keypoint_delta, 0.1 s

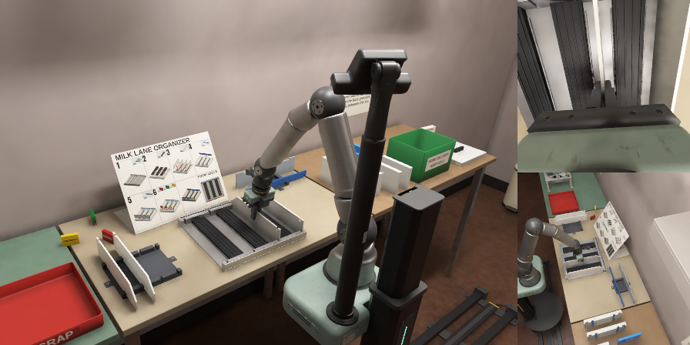R 26 860 1358, -12 98 15, 81 0 59, 5. Base. Camera 917, 2 45 89, 100 -5 0

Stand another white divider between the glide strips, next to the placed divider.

R500500500472500479528500521 B500500500
